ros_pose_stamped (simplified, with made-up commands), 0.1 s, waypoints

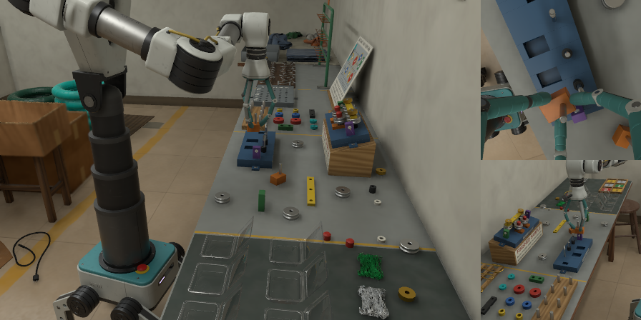R 410 190 122, 0 0 -100, 77 -64 0, 27, tips 0 -20 198, 16 10 198, -18 10 199. Base. Camera 740 -943 544, -29 86 -42, 95 32 0
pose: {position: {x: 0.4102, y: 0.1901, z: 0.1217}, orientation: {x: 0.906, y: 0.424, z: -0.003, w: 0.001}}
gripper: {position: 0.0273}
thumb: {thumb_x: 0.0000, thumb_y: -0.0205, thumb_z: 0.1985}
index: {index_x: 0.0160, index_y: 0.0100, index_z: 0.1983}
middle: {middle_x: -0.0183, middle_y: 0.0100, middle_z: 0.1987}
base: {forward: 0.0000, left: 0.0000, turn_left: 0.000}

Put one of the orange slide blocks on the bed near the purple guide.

pose: {position: {x: 0.3949, y: 0.2101, z: 0.0730}, orientation: {x: 0.936, y: 0.351, z: -0.003, w: 0.001}}
gripper: {position: 0.0128}
thumb: {thumb_x: 0.0000, thumb_y: -0.0074, thumb_z: 0.1945}
index: {index_x: 0.0019, index_y: 0.0012, index_z: 0.1933}
middle: {middle_x: -0.0008, middle_y: -0.0024, middle_z: 0.1917}
